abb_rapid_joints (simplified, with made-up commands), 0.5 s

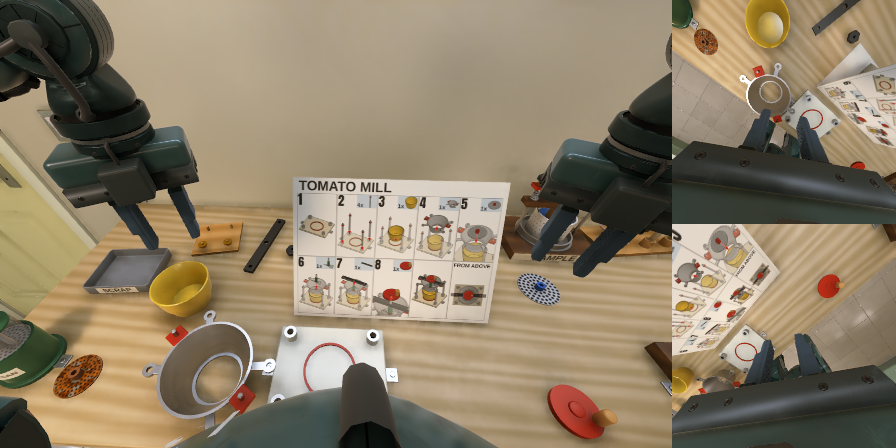R joints 122 62 -96 125 -65 99 -85, 334 -233 318, 0 0 -100, -50 -87 0, 31. L joints 122 62 -97 125 -65 98 -86, 335 236 315, 0 -1 -100, 50 -87 0, 38. Torso joints 492. Base. Head 5 42. Camera 115 8 547, 74 6 -67, 9 -100 0
T_ROB_R: MoveAbsJ [121.6,61.8,-96.2,125.5,-65.1,99.0,-85.5], v10, fine, tool0;
T_ROB_R: g_MoveTo 30.6;
T_ROB_L: MoveAbsJ [121.8,62.2,-97.0,125.5,-65.4,98.4,-85.8], v10, fine, tool0;
T_ROB_L: g_MoveTo 38.0;
Set_torso [492.3];
Set_base [0.0,0.0,0.0];
Set_head [4.9,42.1];

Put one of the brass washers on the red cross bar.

T_ROB_R: MoveAbsJ [121.6,62.0,-96.2,125.6,-65.1,99.0,-85.4], v150, fine, tool0;
T_ROB_L: MoveAbsJ [121.8,62.1,-97.0,125.6,-65.4,98.4,-85.7], v100, fine, tool0;
Set_base [38.1,22.2,2.0];
Set_head [4.8,42.1];
